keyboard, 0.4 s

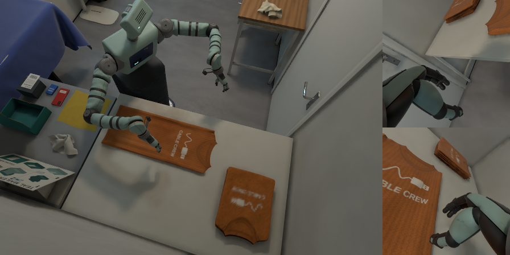R -197 1196 435, -3 100 4, 73 5 -68, 48, tips 13 9 104, 18 70 106, 3 70 105. L 197 1191 834, -3 100 3, -73 -5 68, 48, tips 13 -9 105, 18 -70 105, 3 -70 105. Base. Camera 1315, 1 91 42, 100 -1 0

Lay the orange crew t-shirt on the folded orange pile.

R> a14 f6 s2 k1 q4 l1 z4 L> a70 s34 k1 q4 l1 z4
